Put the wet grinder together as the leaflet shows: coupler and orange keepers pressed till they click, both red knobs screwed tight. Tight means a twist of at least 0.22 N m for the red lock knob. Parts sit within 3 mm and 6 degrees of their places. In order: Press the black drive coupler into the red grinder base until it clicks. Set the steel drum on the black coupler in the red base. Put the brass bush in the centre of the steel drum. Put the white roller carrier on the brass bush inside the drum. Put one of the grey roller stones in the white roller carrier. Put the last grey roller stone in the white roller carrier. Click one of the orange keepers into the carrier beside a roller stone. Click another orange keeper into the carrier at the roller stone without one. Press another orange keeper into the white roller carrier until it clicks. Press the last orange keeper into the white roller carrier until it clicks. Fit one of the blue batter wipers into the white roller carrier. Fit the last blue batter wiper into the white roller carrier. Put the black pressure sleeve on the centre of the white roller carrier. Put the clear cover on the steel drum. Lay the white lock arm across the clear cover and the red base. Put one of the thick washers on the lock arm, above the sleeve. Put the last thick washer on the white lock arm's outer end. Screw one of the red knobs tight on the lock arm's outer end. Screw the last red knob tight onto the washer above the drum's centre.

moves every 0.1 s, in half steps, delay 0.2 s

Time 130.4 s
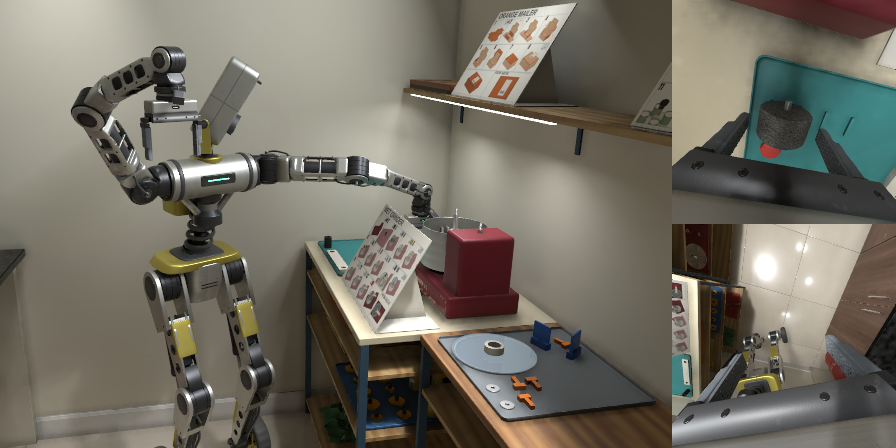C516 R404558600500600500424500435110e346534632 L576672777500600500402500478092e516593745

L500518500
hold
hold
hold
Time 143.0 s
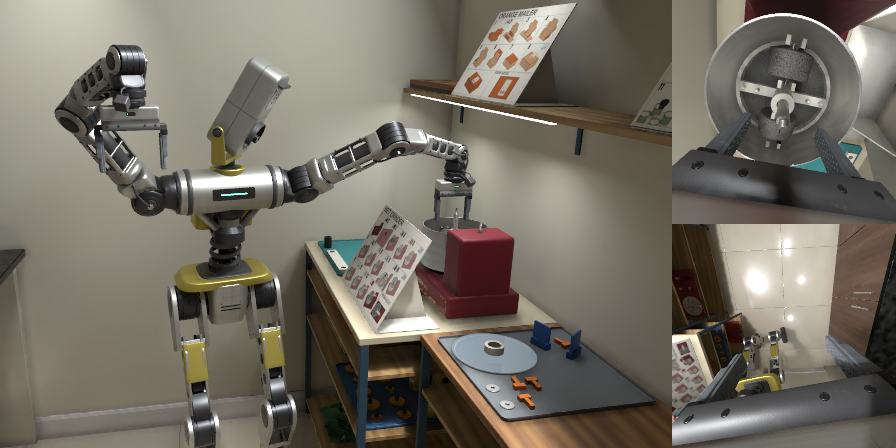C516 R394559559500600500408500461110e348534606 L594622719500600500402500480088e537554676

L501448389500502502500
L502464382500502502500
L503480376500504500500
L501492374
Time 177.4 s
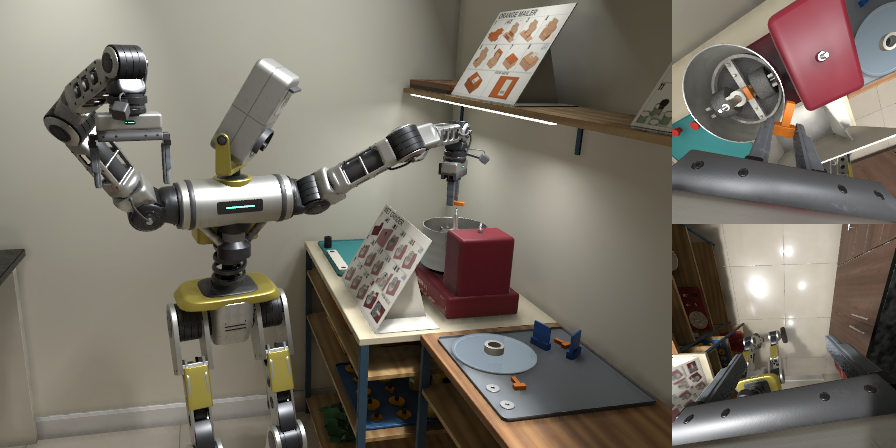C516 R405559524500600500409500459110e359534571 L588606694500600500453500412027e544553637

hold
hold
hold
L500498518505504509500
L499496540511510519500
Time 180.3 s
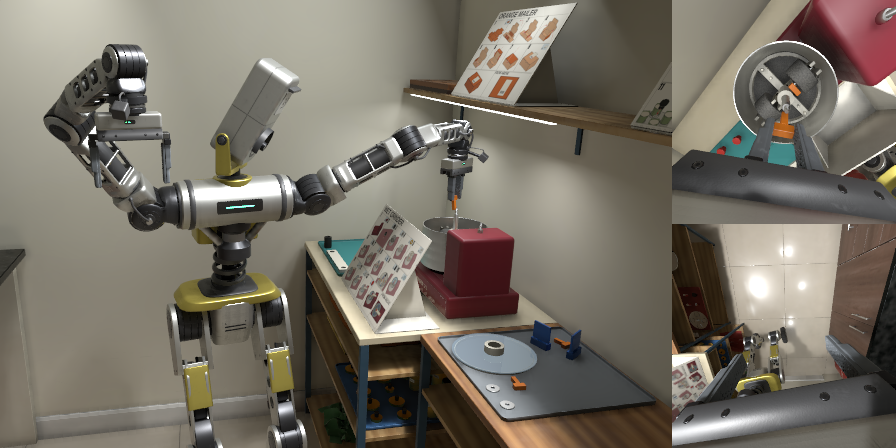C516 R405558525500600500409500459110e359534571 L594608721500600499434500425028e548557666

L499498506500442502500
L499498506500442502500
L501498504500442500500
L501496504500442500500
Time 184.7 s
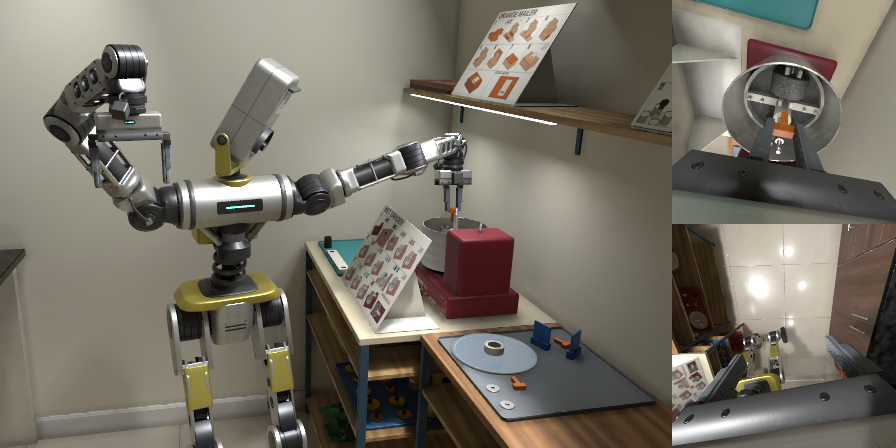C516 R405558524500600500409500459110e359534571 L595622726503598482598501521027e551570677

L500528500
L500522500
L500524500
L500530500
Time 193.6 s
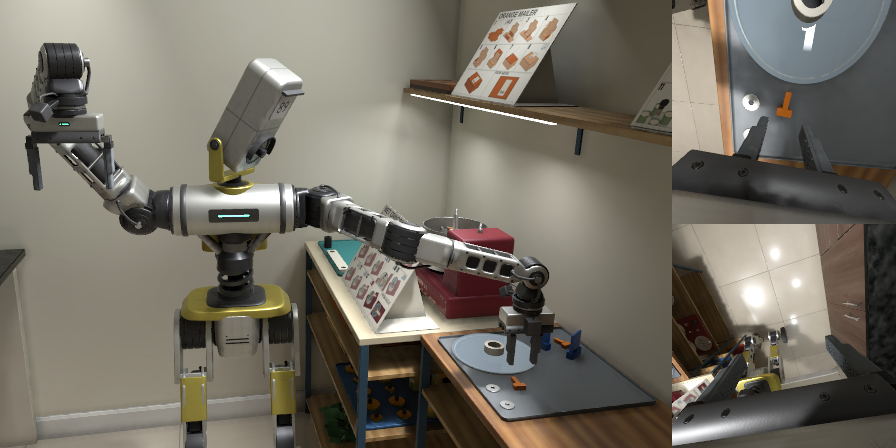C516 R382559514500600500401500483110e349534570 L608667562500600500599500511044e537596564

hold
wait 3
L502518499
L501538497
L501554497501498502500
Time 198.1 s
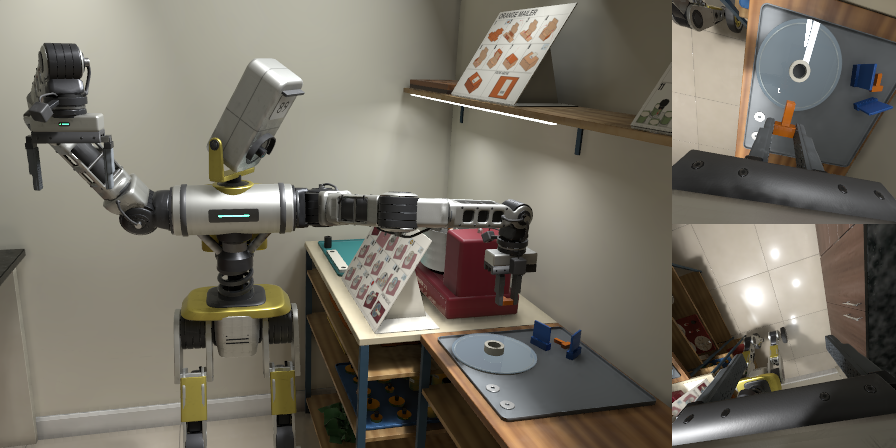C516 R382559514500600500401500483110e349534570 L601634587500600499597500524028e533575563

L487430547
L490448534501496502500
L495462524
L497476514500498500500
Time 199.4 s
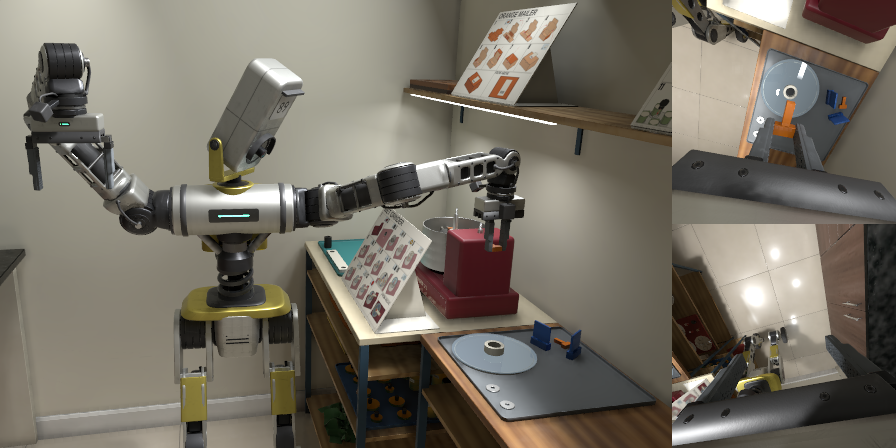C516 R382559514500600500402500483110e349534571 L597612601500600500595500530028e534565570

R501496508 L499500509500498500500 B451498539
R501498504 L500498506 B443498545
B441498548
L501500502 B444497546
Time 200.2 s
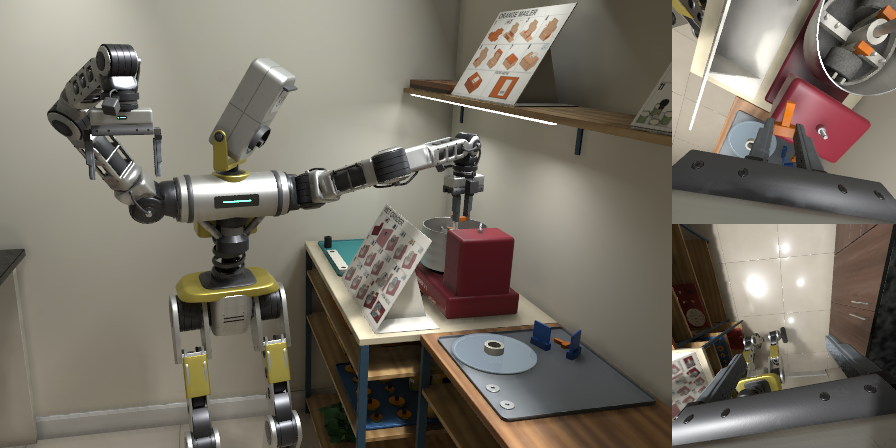C516 R397558544500600500408500461110e352534591 L587612677500600500586500551028e533565632

L501500492
hold
hold
hold
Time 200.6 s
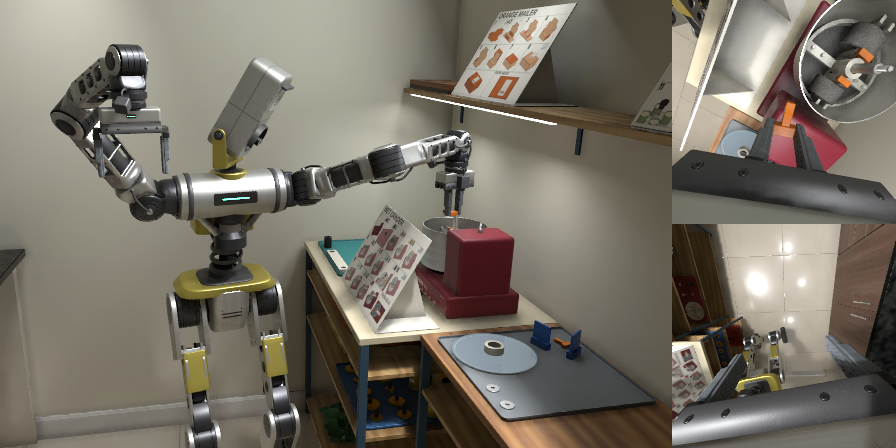C516 R398559545500600500409500460110e352534592 L586612682500600500585500553028e532565634

hold
hold
hold
L508500513491502495500
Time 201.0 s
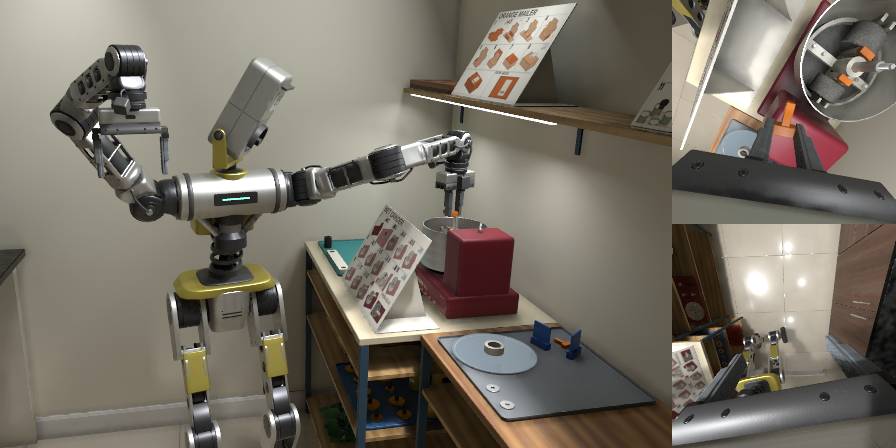C516 R398559546500600500409500460110e352534592 L586612682500600500585500553028e532565634

L518498528482502488500
L527498545471504484500
L534498556463506479500
L540502565456506474500
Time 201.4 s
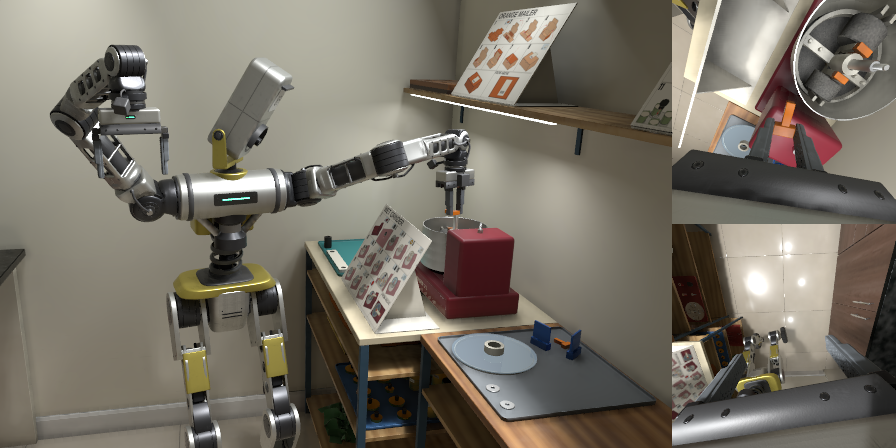C516 R398559546500600500409500460110e352534592 L589612687507599488586500551028e535561642

L542504569454506474500
L537504561458504478500
L530506552465504481500
L522506537473504484500
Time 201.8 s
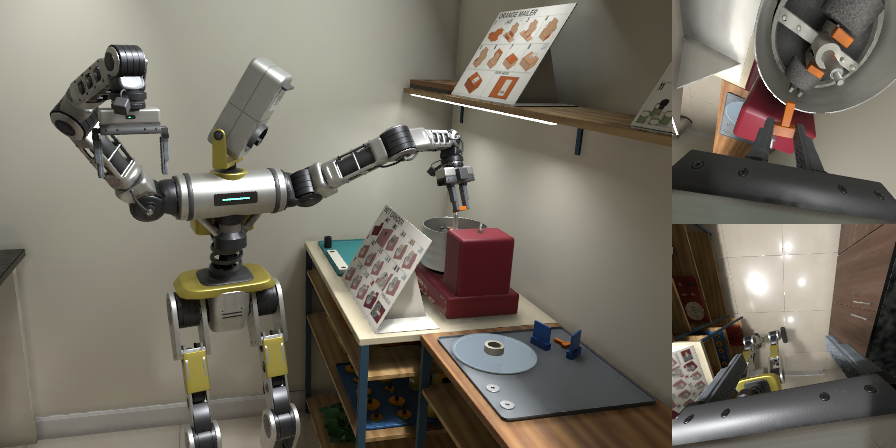C516 R398558546500600500409500460110e352534592 L598612701522588457588501547028e542556668

L516504526482502488500
L510502517489500493500
L506502513493500497500
L498500516502500500500
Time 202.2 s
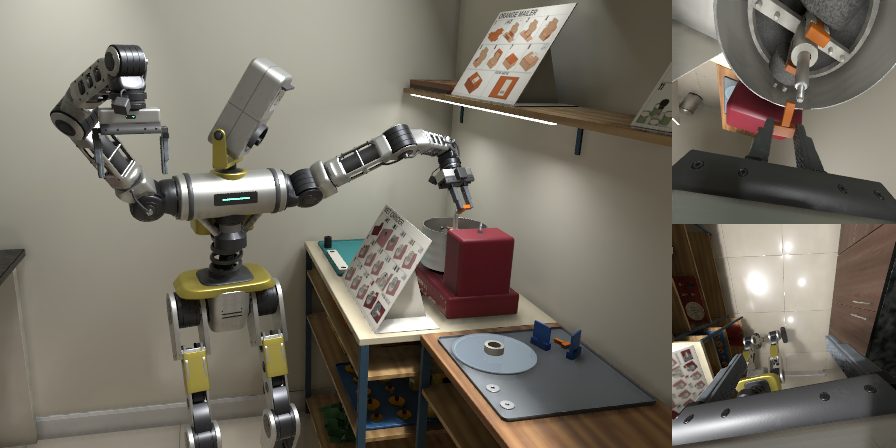C516 R398558546500600500409500460110e352534592 L601613707528578444589500545028e544558681

L491498522513500504500
L491494520524500513500
L492490515535500519500
L490490518541500520500
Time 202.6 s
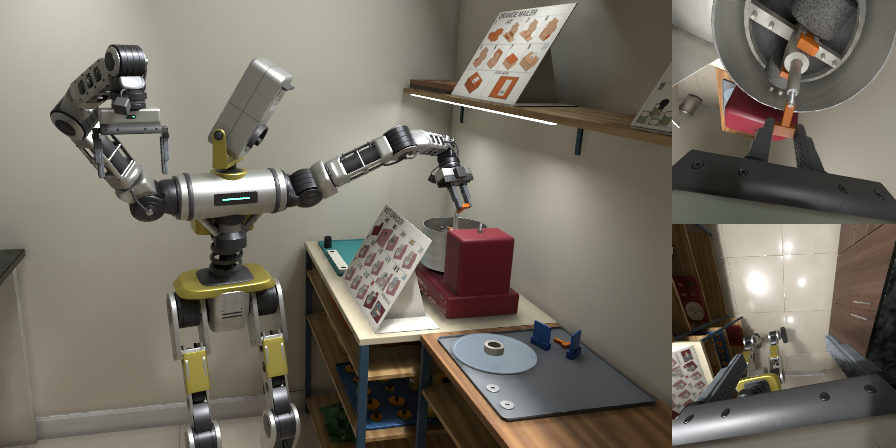C516 R398559546500600500409500460110e352534592 L601613711525583450589500545028e544559681

L490490518543500520500
L491490520544498522500
L490492518542500522500
L492494515537500519500
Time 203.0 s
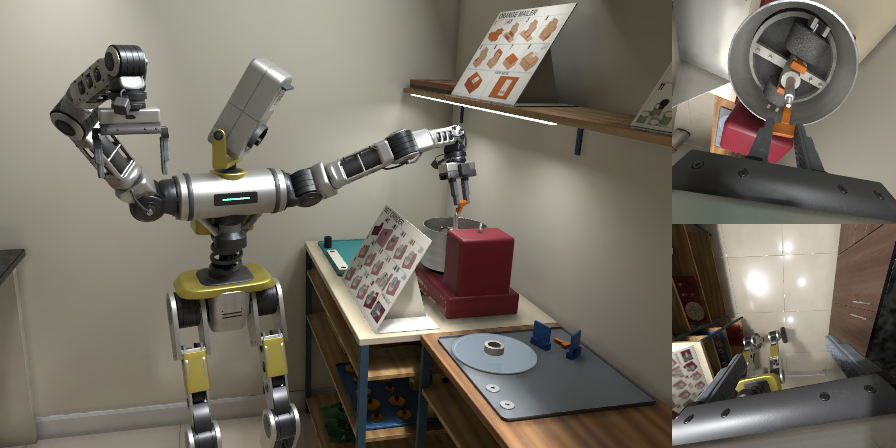C516 R398558546500600500409500460110e352534592 L599610714511597478589500545028e545561672

L493494509533502516500
L500488486520510509500
L508486456505520503500
L513490434488528498500
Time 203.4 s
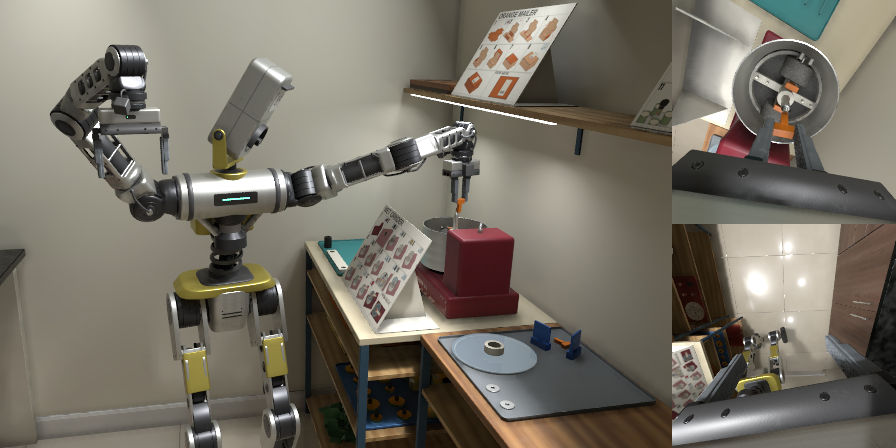C516 R398558546500600500409500460110e352534592 L598609715500600500590500543028e546565666

L513498423477532493500
L509520438477526491500
L506542461483516494500
L503548481490506497500
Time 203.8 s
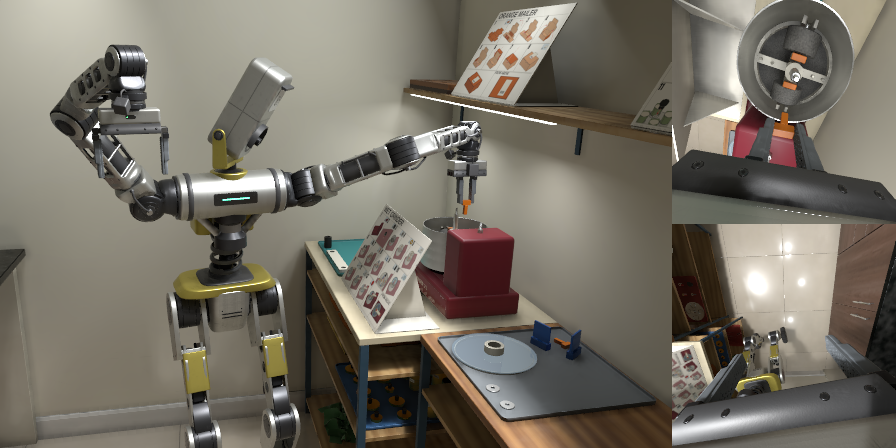C516 R398558546500600500409500460110e352534592 L600609701503599487597500523028e544562662

L501540494
L500528500
L500518500
L500508500
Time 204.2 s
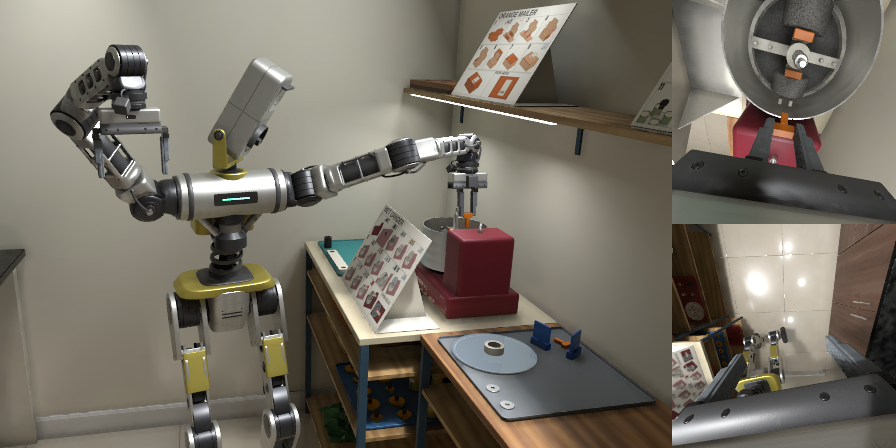C516 R398558546500600500409500460110e352534592 L601618699503598483598500521028e545565660

hold
hold
hold
hold
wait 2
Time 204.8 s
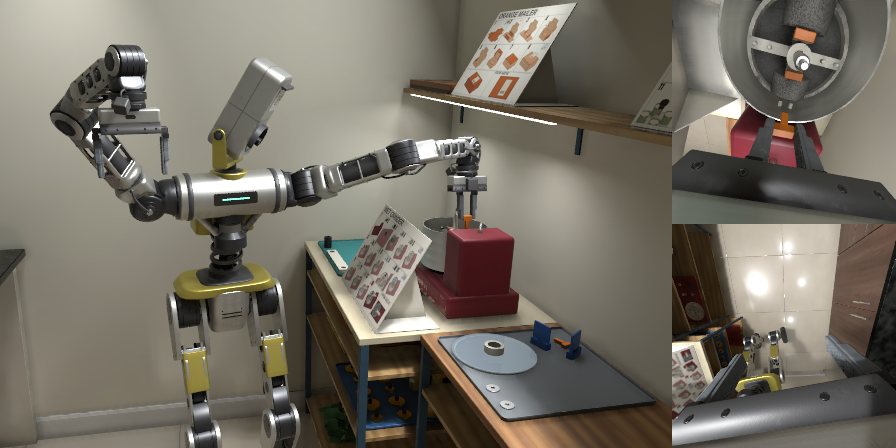C516 R398558546500600500409500460110e352534592 L600619699503598483598500521028e545565660

L500500498
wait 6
L502518500502502502490
L504536499502502502490
L502542498500502502490
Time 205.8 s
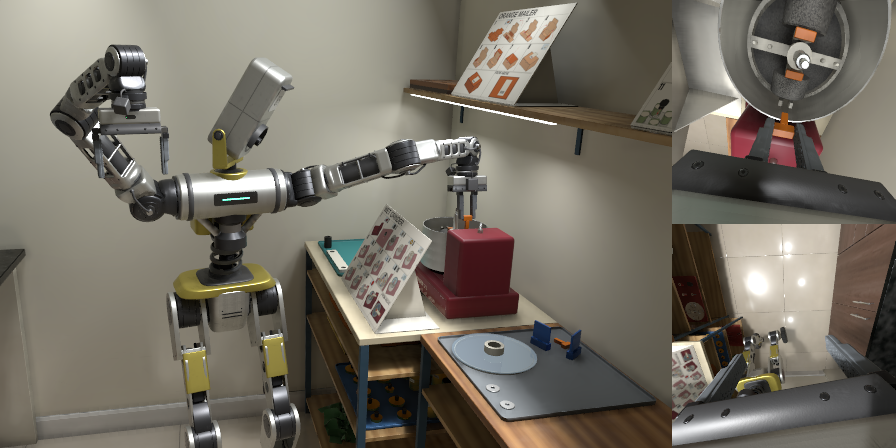C516 R398558546500600500409500460110e352534592 L600619698503598483598500521028e545566660

L500536500500500500500
L500528500
L500524500
L500526500
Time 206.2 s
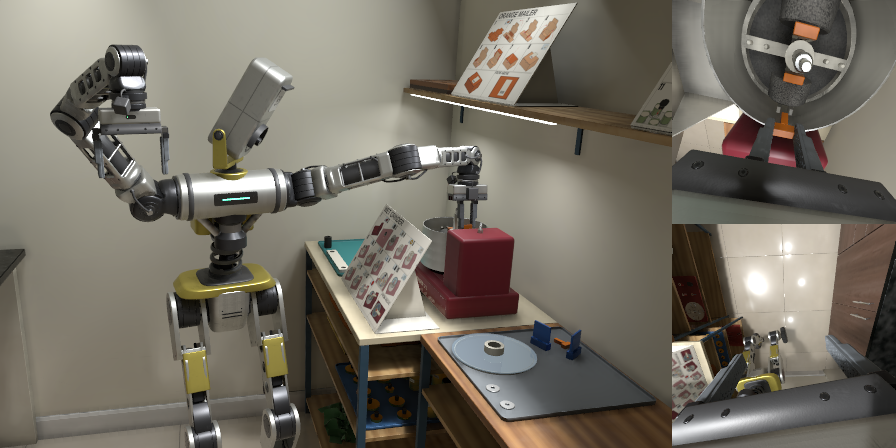C516 R398558546500600500409500460110e352534592 L601627698502599484598501520027e546569659

L500528500
L500530500
L500530500
L500526502
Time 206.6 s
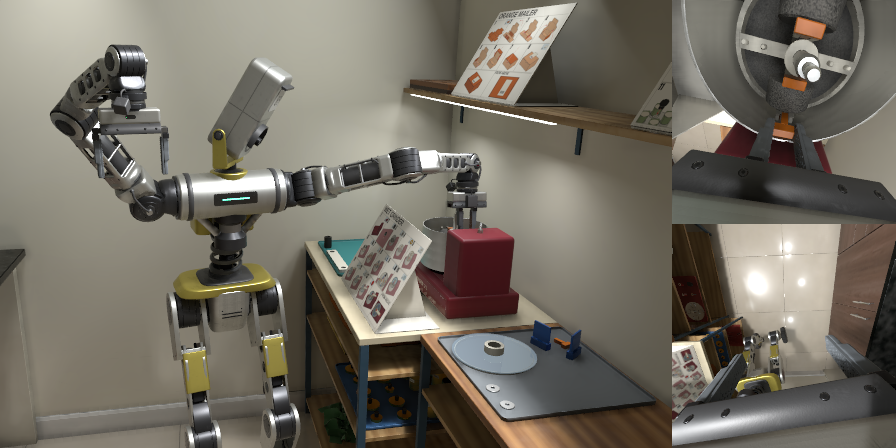C516 R398558546500600500409500460110e352534592 L601633698503599484598501520027e547571659

L500522500
L500518500
L500522500
L502522500
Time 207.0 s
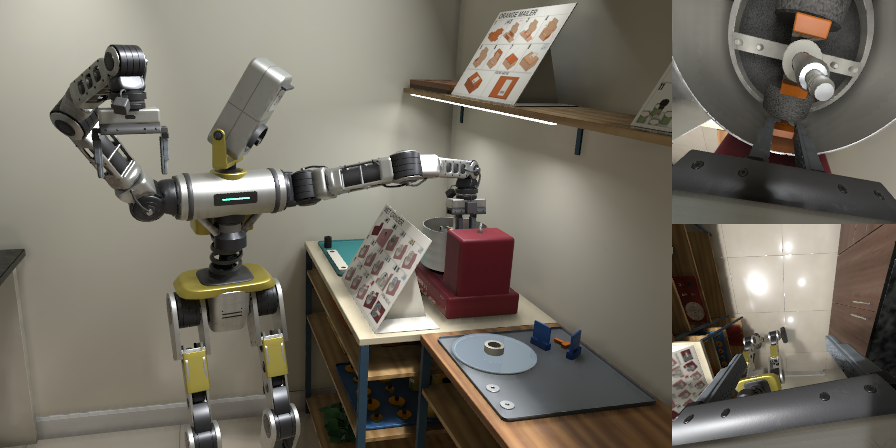C516 R398559546500600500409500460110e352534592 L601637698503599484598500520027e547572659

hold
L502516500
L502510500
L502504500
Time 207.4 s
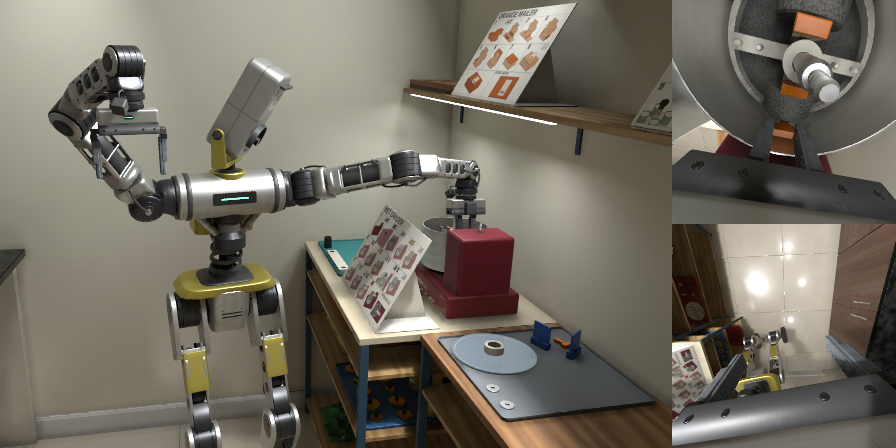C516 R398559546500600500409500460110e352534592 L601637698503599484598500520027e547572659

L500500500
hold
hold
hold
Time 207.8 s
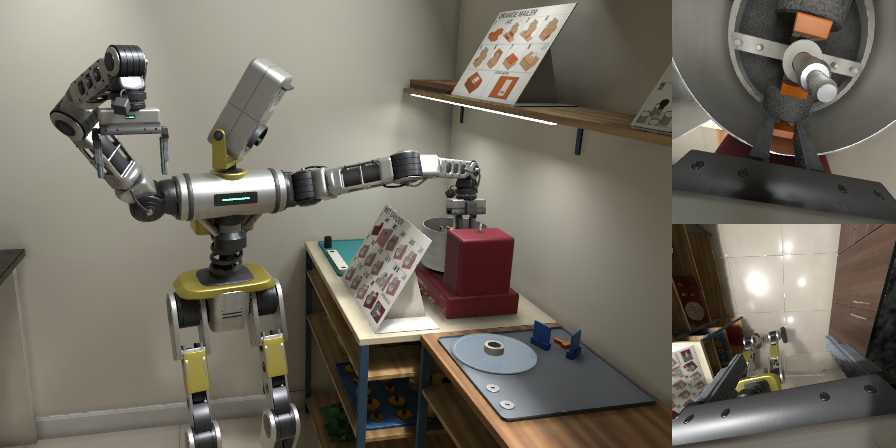C516 R398558546500600500409500460110e352534592 L601637698503599484598501520027e547572659

L500500500500500500510
L500500500500500500509
hold
hold
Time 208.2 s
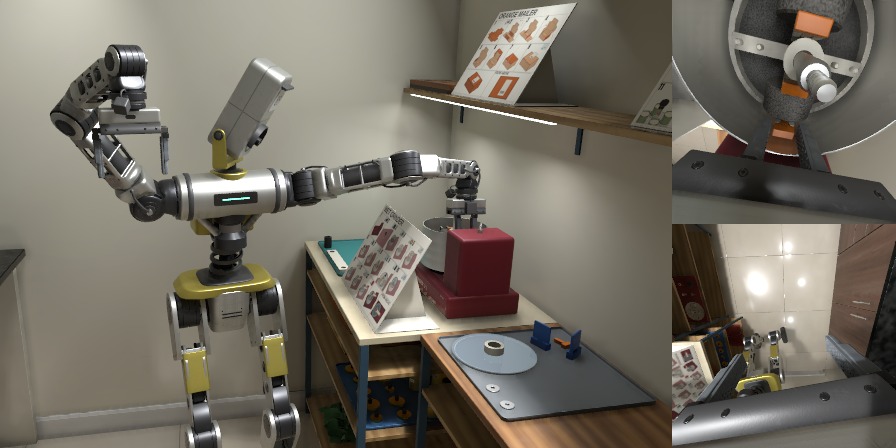C516 R398558546500600500409500460110e352534592 L601637698503599484598500520036e547572659

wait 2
L500478498
L501452494
L499428480502502500500
L497414464502506502500
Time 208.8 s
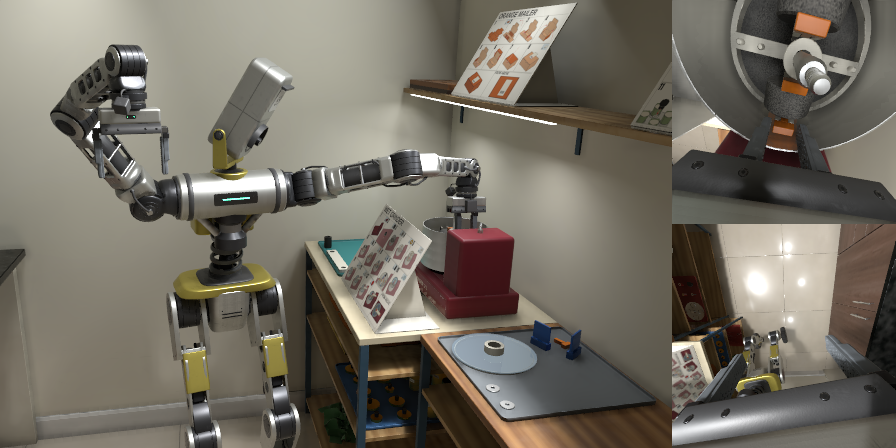C516 R398558546500600500409500460110e352534592 L601632698503599484598500520036e546570658

L498402444504508501500
L498400430504508501500
L495414410506510501500
L495434396508514501500
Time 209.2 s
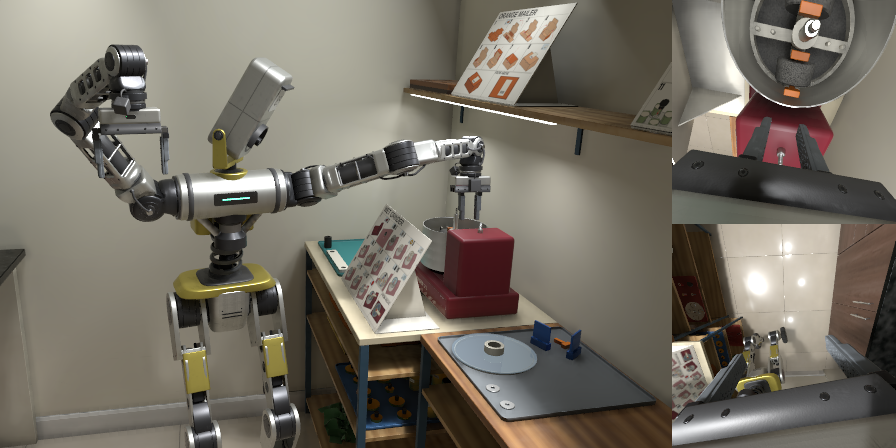C516 R398558546500600500409500460110e352534592 L601612687502599487599500515036e541563652

L495466381510516501500
L495496378510516501500
L496538389508516501500
L497572409508514501500
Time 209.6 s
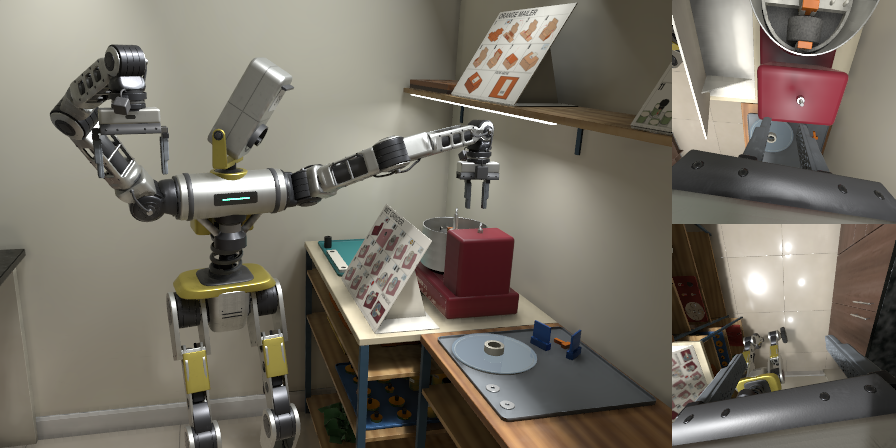C516 R398558546500600500409500460110e352534592 L599603663500600494600500504036e534562639

L497588438506512501500
L498584458504508499500
L499566476502504500500
L500548484502504500500
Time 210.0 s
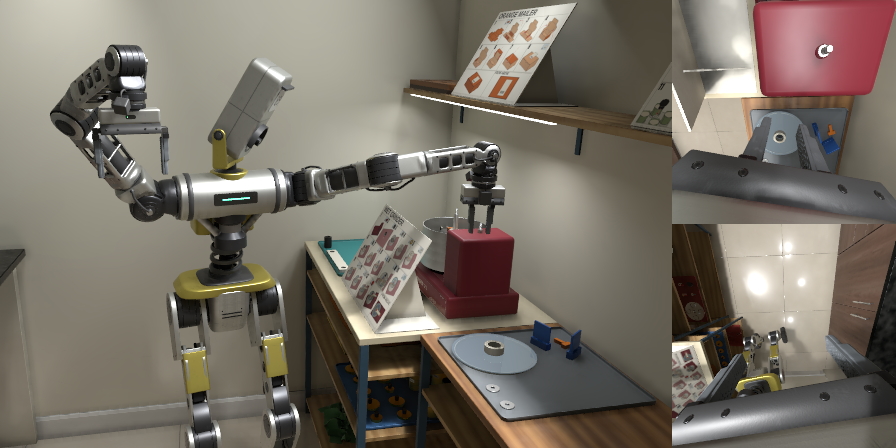C516 R398558546500600500409500460110e352534592 L599620648500600499600500496036e530571628

L501532490
L501520492
hold
hold
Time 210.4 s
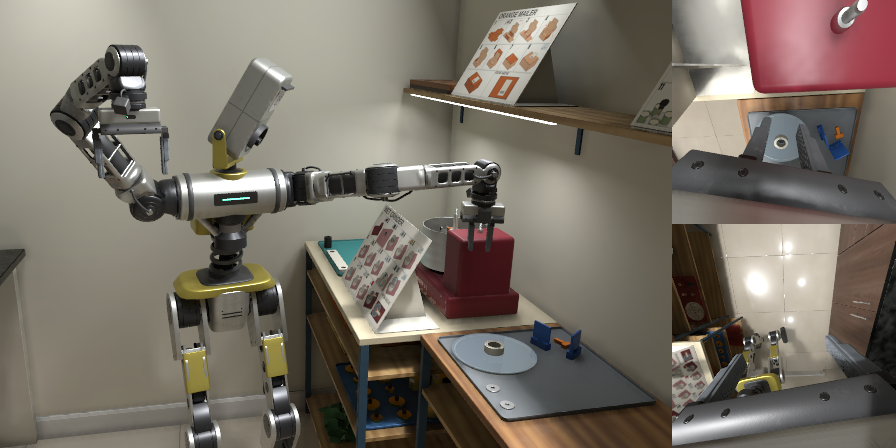C516 R398558546500600500409500460110e352534592 L599628645500600500600500494036e529576626

hold
B504500496
B514500483
B527499465
R499504494 L499502492 B539498449
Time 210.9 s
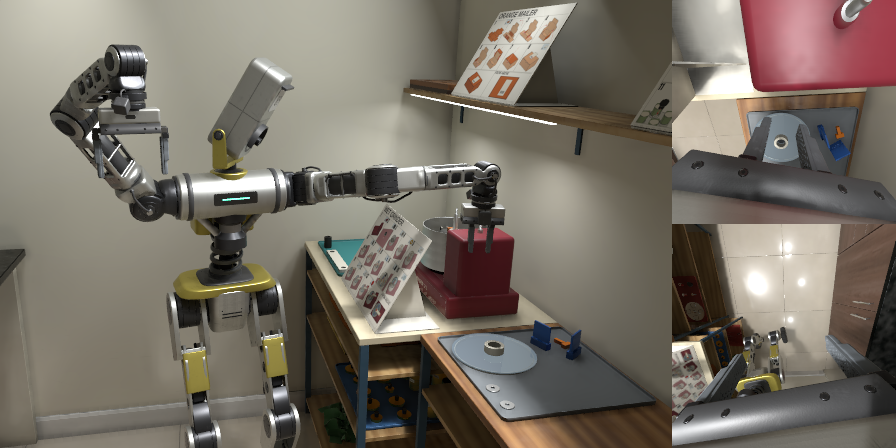C516 R398558546500600500408500460110e352534591 L599628643500600500600500493036e530576622

L498502492 B547497439
L499500496 B551497435
B549498438
B543498446
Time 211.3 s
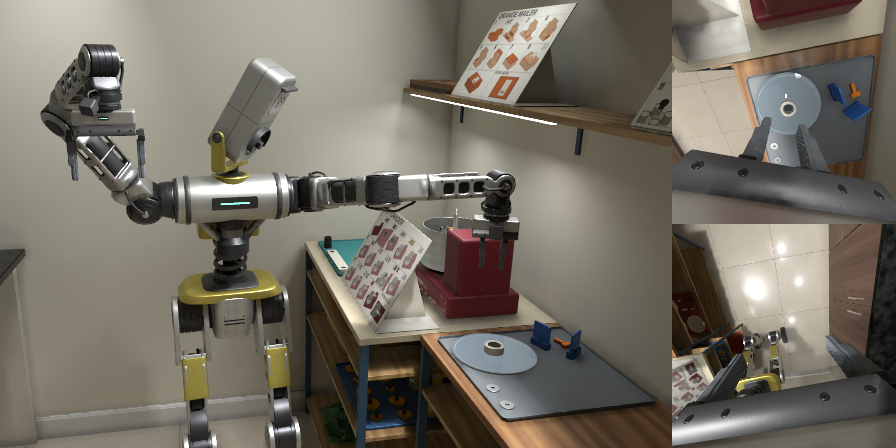C516 R385559534500600500403500475110e346534587 L599628599500600500597500478036e526576587

R499498503 B532499459
B518499476
R502498504 L501498506 B507500494
L502500508 B507500508
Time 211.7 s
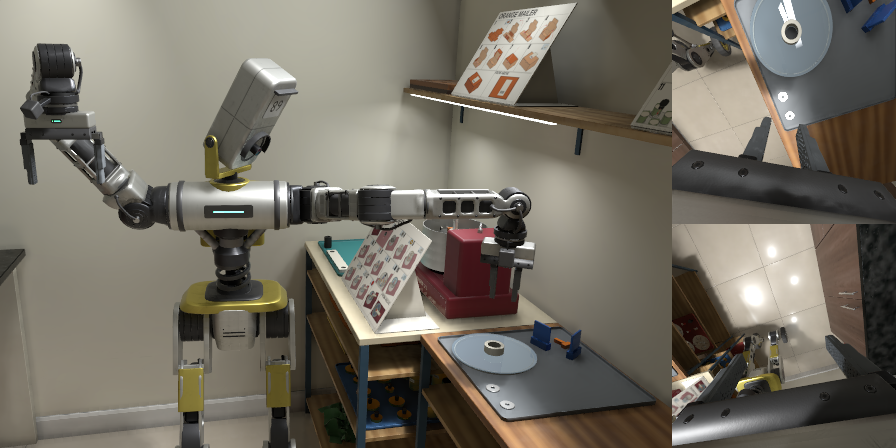C516 R371559524500600500401500489110e341534583 L593628558500600500593500464036e521576560

B515500518
B527500527
R501502493 L501502497 B537501536
B545502544
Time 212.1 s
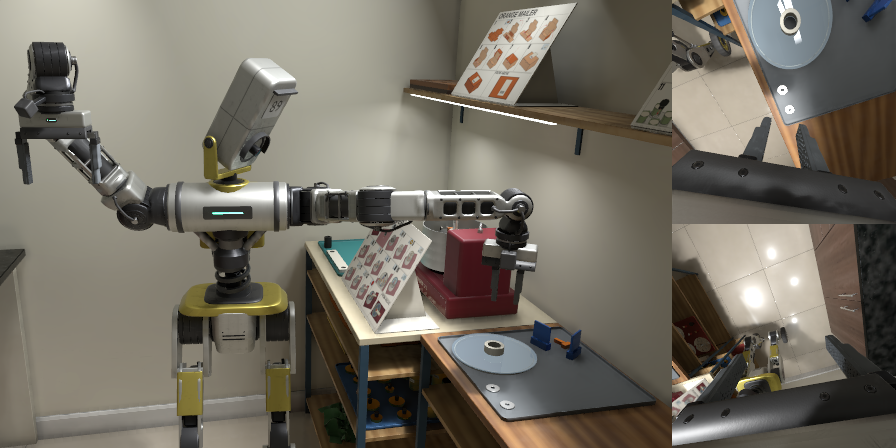C516 R375558519500600500401500487110e344534573 L595628559500600500594500466036e524576559

R504500499 B552503552
R504502499 B559503558
R503502497 L502500499 B564503563
B567504567
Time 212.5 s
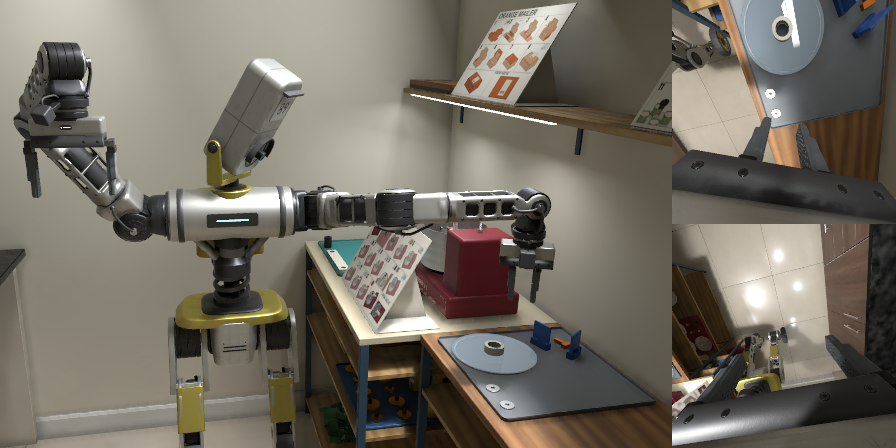C516 R395558493500600500404500473110e358534540 L607628563500600500598500480036e538576552

B569505569
B570505570
B570504570
B568504569
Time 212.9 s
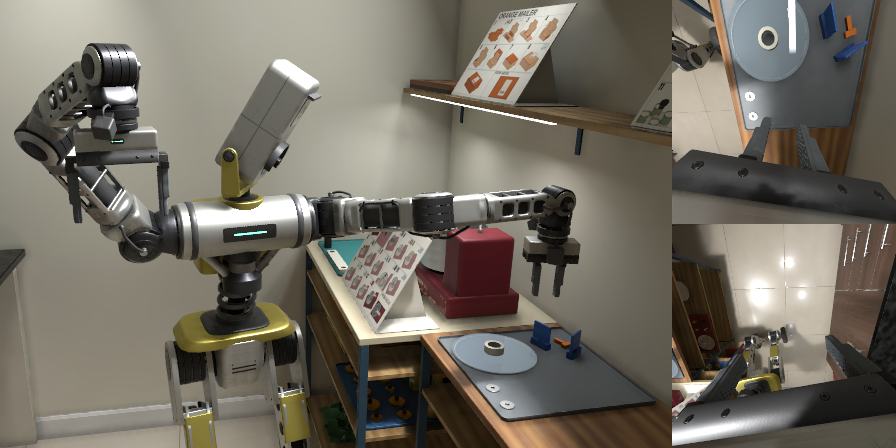C516 R430558460500600500411500454110e385534498 L623628571500600500600500500036e558575547

B565504565
B560504561
B555503555
B548502549
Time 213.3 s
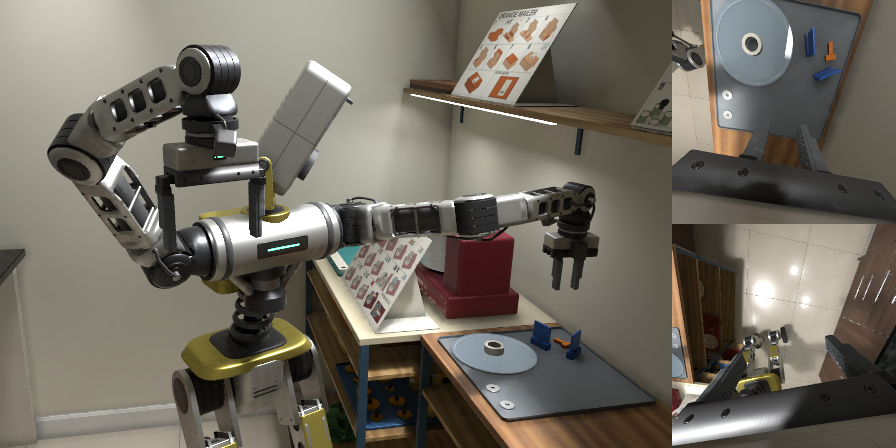C516 R470559435500600500422500438110e417534464 L638628582500600500598500520036e578575546

B540502541
B532501532
R497498503 L500500500 B523500522
R496500501 B513500513
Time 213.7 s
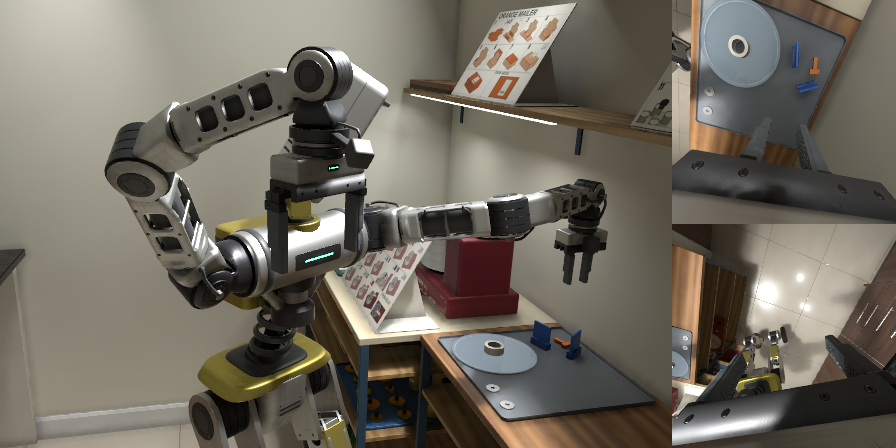C516 R500559423500600500431500427110e441534446 L646628592500600500594500533036e590575548

R494500500 L499498498
hold
R498498501
hold
